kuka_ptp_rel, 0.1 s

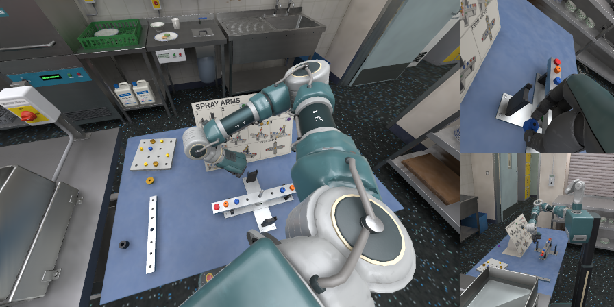R joints 90 49 -113 124 -90 109 20, 338 -226 133, -2 -5 -100, -53 -84 5, 5, tips 15 33 124, 15 62 125, 7 45 62, -10 43 56, -22 42 51. Torso joints 799. Base. Head -35 54. Camera 113 -46 650, 48 -33 -81, -57 -82 0

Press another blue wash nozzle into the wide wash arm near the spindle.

PTP_REL {A1 -0.21, A2 3.79, A3 -0.37, A4 1.95, A5 0.26, A6 -0.35, A7 2.57}
GRIP(0.0)
